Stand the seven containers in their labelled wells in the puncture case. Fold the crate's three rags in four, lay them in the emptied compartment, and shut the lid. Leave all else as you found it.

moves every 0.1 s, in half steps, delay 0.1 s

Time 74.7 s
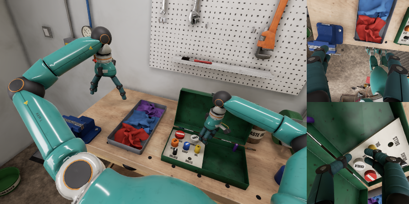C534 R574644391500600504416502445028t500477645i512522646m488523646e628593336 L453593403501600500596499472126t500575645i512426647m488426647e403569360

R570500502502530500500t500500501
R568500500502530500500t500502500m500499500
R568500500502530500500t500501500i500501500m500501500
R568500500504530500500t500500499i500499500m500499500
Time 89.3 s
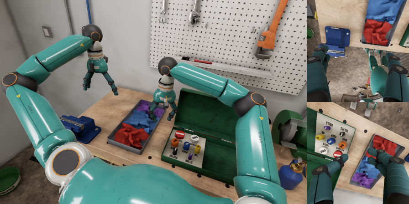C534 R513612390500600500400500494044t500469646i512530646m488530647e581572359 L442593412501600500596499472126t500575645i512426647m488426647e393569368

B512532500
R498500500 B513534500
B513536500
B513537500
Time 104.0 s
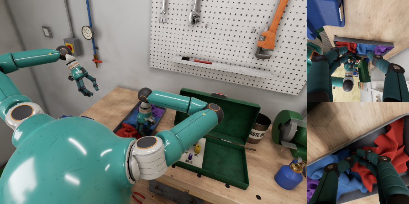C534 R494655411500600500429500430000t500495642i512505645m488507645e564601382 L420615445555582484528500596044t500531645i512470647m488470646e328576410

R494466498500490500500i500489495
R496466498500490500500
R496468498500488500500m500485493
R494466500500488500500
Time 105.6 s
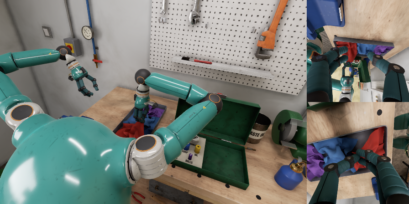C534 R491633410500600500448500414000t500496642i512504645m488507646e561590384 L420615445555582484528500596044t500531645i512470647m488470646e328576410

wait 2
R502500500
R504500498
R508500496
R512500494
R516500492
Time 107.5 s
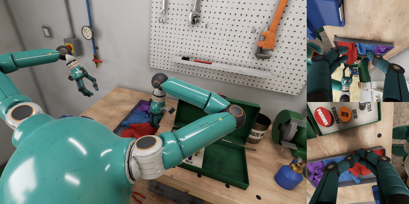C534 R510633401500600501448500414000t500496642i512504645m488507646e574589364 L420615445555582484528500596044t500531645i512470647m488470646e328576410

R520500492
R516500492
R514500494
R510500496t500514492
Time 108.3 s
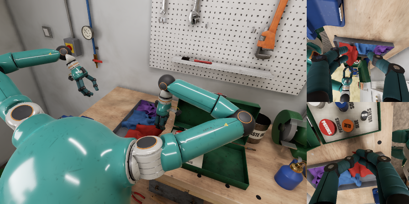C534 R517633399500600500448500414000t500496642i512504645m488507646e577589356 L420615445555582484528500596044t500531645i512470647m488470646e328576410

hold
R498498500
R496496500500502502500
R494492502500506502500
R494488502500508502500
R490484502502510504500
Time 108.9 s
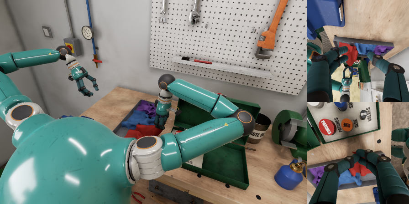C534 R516632399499600500446500416000t500496642i512504645m488507646e577588356 L420615445555582484528500596044t500531645i512470647m488470646e328576410

R486480504502512506500
R484476506502514506500
R482472506504516506500
R480468506504520508500
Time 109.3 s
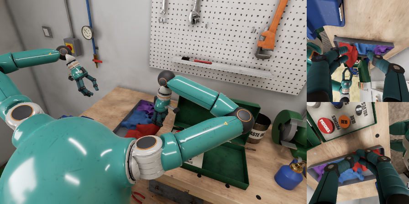C534 R513628400496600502439499421000t500496642i512504645m488507646e576587357 L420615445555582484528500596044t500531645i512470647m488470646e328576410

R478468506504522508500e496480504
R478466506504522508500
R478466506504520510500
R478468506502520510500
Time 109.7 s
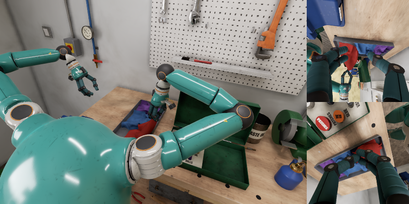C534 R508620401491599506427498431000t500496642i512504645m488507646e575583359 L420615445555582484528499596044t500531645i512470647m488470646e328575410

R476466508504522510500
R476466510504522508500
R476466510504522508500
R476468512502522510500
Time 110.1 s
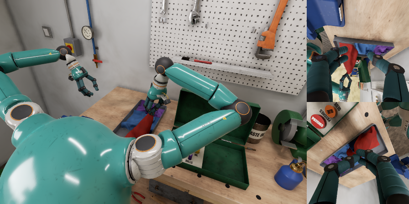C534 R503613403485598511417494444000t500496642i512504645m488507646e573580361 L420615445555582484528500596044t500531645i512470647m488470646e328576410

R476468512502522512500
R476470514502520512500
R476470516502520512500
R476470518500522514500
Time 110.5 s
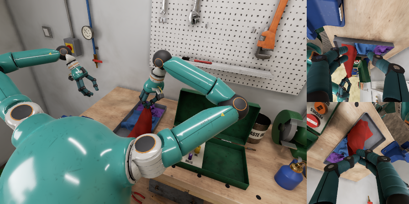C534 R497606405480597515410488458000t500496642i512504645m488507646e571578364 L420615445555582484528500596044t500531645i512470647m488470646e328576410

R476472518500522514500
R476474518500522514500e488484508
R474474518502522514500
R474474518502520514500
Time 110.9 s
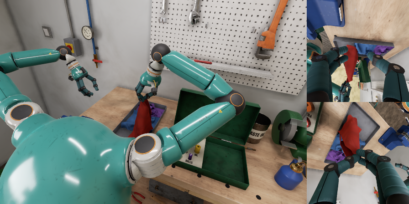C534 R492599410473594520406478474000t500496642i512504645m488507645e569575366 L420615445555582484528500596044t500531645i512470647m488470646e328576410

R474472520500520514500
R476472520500522512500
R476474520500522512500
R478476518500520514500
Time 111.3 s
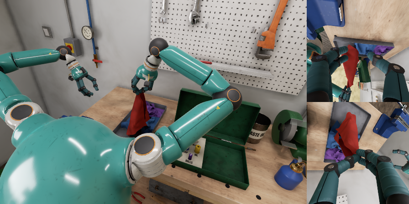C534 R486593414467591525406469489000t500496642i512504645m488507645e566572369 L420615445555582484528500596044t500531645i512470647m488470646e328576410

R480478516502518512500
R482480514502516510500
R484484512500512508500
R486488508500510506500
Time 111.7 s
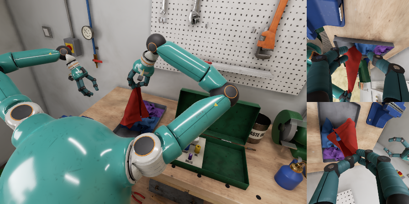C534 R481588418463588530408461502000t500496642i512504645m488506645e564570371 L420615445555582484528500596044t500531645i512470647m488470646e328576410

R490490506500508506500
R494492506500506504500
hold
hold
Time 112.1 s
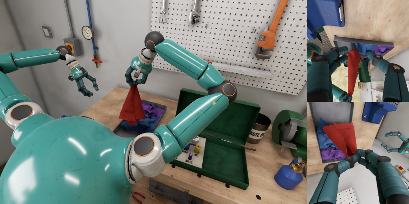C534 R479586420462586532410457508000t500496642i512504645m488506645e562569372 L420615445555582484528500596044t500531645i512470647m488470646e328576410

R500500500
hold
hold
hold
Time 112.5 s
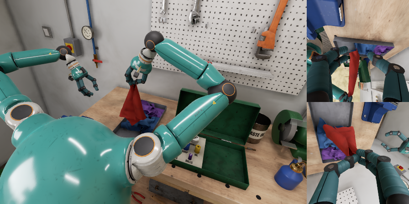C534 R479586420462586533410457508000t500496642i512504645m488506645e562569372 L420615445555582484528500596044t500531645i512470647m488470646e328576410

hold
hold
hold
hold
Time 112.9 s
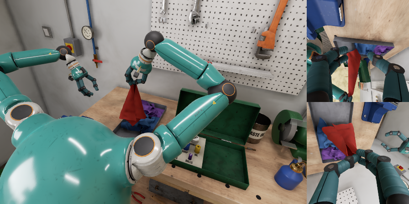C534 R479586420462586533410457508000t500496642i512504645m488506645e562569372 L420615445555582484528500596044t500531645i512470647m488470646e328576410

hold
hold
hold
hold
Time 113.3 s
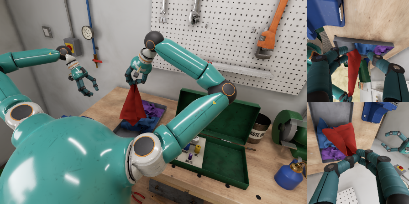C534 R479586420462586533410457508000t500496642i512504645m488506645e562569372 L420615445555582484528500596044t500531645i512470647m488470646e328576410

hold
hold
hold
hold
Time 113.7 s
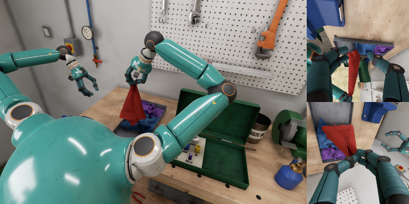C534 R479586420462586533410457508000t500496642i512504645m488506645e562569372 L420615445555582484528500596044t500531645i512470647m488470646e328576410

hold
hold
R498498502500502500500
L500500500500498498500
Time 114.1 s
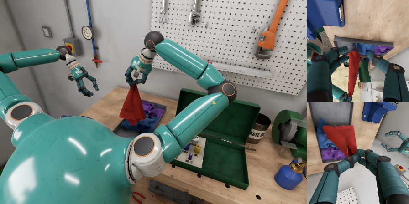C534 R479586420462586533410457508000t500496642i512504645m488506645e562569372 L420615445555582484528500596044t500531645i512470647m488470646e328576410

R498498504500502500500
R496496508502504502500 L500502500500496496500
R494494512502504502500 L500504500498494494500
R494494514502506500500 L498504498498492494500
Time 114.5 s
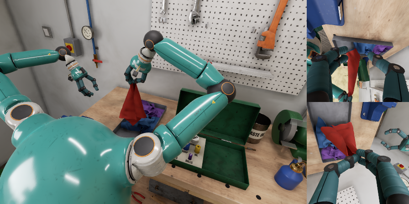C534 R478585421462586534411456510000t500496642i512504645m488506645e562569373 L420615445557581486525499597044t500531645i512470647m488470646e328576409

R494494516502508500500 L498502498500492494500
R492492518502508502500 L498502500500490492500
R490490522502508502500i500489494e488488506 L500504500498488490500
R488490524504510502500 L500506498498488488500
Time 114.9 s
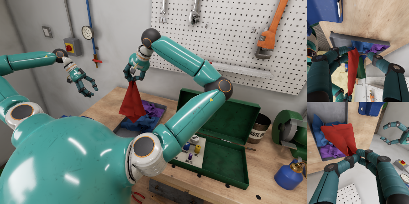C534 R476583425463585537412455515000t500496642i512504645m488506645e559568375 L420616445562577489518499598044t500531645i512470647m488470646e325577406

R488490528504512502500 L498506498498486488500
R486488528504512502500 L498506500498486488500
R486490530504512502500 L502506500498486488500
R486494530504512502500 L502506500498486488500
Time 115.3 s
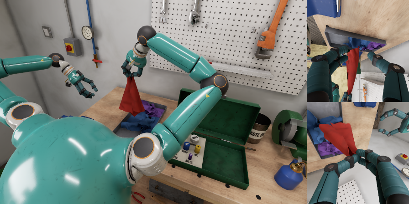C534 R474581431466584543414454521000t500496642i512504645m488506645e556565377 L420617445570571495508499600044t500531645i512470647m488470646e322579402

R484494530502512502500 L502506500500486488500
R484494530502512504500 L504508498502488488500i500501500
R484498530502512504500 L506508500502488490500m500501500
R484498530502512504500 L506508500500486490500
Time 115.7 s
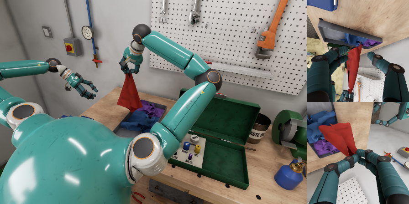C534 R470580438468582547417452528000t500496642i512504645m488506645e551563381 L421619445576565502498499600044t500531645i512470647m488470646e319580397

R484498530502512506500 L506508500500486490500t500496500i500503500m500503500
R482498528504512506500 L506508500502488492500t500501500i500501500m500500501
R484498528504512504500 L506506500502488492500t500496499i500504499m500503499
R484500528502510504500 L506506500502488492500t500500501i500499500m500501500
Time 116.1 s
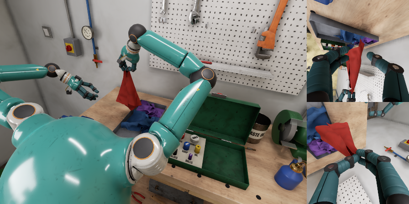C534 R467579445470580551422448535000t500496642i512504645m488506645e547563384 L423620445580559511488499599041t500530645i512472647m488471647e317581394

R484500528502510504500 L506508500500490492500t500500501i500499500
R484502528502510504500 L506506500500490492500m500499500
R486500524502510504500e482490506 L506506500502490492500
R488500520500508502500 L506504500502492494500i500501500
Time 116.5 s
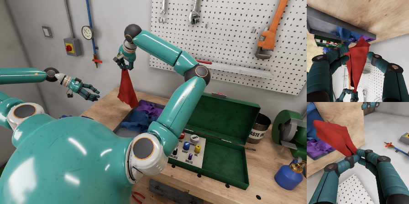C534 R463580451471579554426446540000t500496642i512504645m488506645e543562387 L424621445582554518479499598041t500530646i512472646m488472646e316582392

R490498516500506502500 L504504498500494496500
R492500514502506502500 L504504500500494496500
R494500512502504502500 L504504500500496496500m500501500
R496500510500502502500 L502502500500496498500
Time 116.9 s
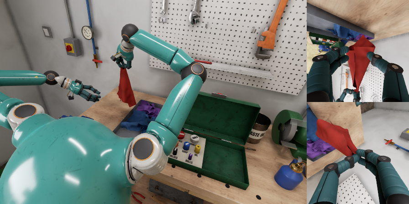C534 R461579454473578556429445543000t500496642i512504645m488506645e539561389 L425622445583551522475499597041t500530646i512472646m488471646e316582391

R496502506500502500500
R498502504500502500500 L500500500
L500500500500500498500i500499500
R500500500
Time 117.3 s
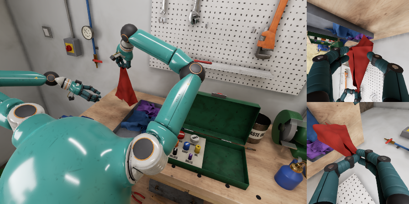C534 R461580456473578557430444544000t500496642i512504645m488506645e538561390 L425623446583551524473499596040t500530646i512472646m488472646e316582391

hold
hold
hold
hold
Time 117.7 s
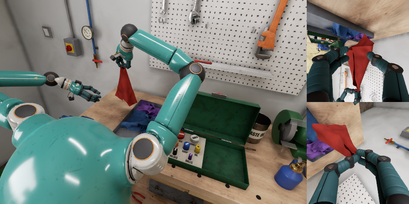C534 R461580456473578557430444544000t500496642i512504645m488506645e538561390 L425623446583550523473500596041t500530646i512472646m488472646e316582391

hold
hold
hold
hold
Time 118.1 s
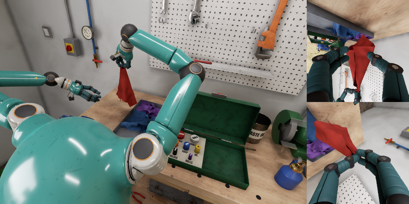C534 R461580456473578557430444544000t500496642i512504645m488506645e538561390 L425623446583550524473500596041t500530646i512472646m488472646e316582391

hold
hold
hold
hold
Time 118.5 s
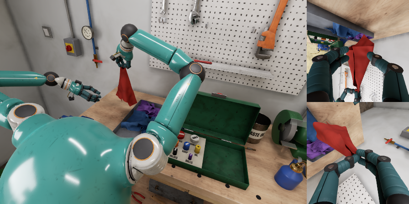C534 R461580456473578557430444544000t500496642i512504645m488506645e538561390 L425623446583550524473500596041t500530646i512472646m488472646e316582391

hold
hold
hold
hold
